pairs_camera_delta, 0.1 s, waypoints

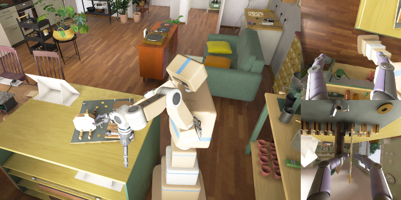R -439 171 1600, -93 31 18, 6 63 -78, 15, tips 0 -16 146, 0 15 146. L -105 243 972, 2 78 63, 4 -63 78, 126, tips 0 75 146, 0 -74 147. Base. Camera 1241, -1 -78 -63

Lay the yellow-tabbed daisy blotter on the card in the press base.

R: position x=+1 y=-1 z=+0 grip=+1 thumb thumb_x=+0 thumb_y=+0 thumb_z=+1 index index_x=+0 index_y=+0 index_z=+0 | L: position x=+0 y=+0 z=+0 rotation rx=-0.1 ry=+0.0 rz=+0.1 | base forward=+0 left=-1 turn_left=+0.0
